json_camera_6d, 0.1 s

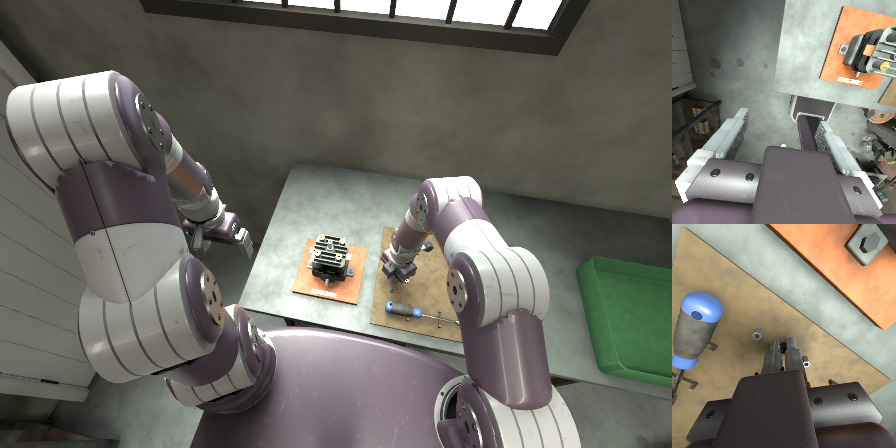R 175 163 960, 0 55 84, -57 -69 45, 9. L -251 57 720, 0 56 83, 98 17 -11, 94. Base. Camera 1717, 0 -55 -84
{"right": {"position": [0.175, 0.163, 0.960], "rotation": [-0.823, 0.475, -0.311, -0.568, -0.687, 0.452], "gripper": 0.009}, "left": {"position": [-0.251, 0.057, 0.720], "rotation": [0.204, -0.814, 0.543, 0.979, 0.169, -0.114], "gripper": 0.094}, "base": [0.000, 0.000, 0.000]}

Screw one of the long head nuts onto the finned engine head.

{"right": {"position": [0.175, 0.163, 0.961], "rotation": [-0.823, 0.475, -0.311, -0.568, -0.688, 0.453], "gripper": 0.000}, "left": {"position": [-0.251, 0.057, 0.720], "rotation": [0.204, -0.814, 0.543, 0.979, 0.169, -0.114], "gripper": 0.094}, "base": [0.000, 0.000, 0.000]}
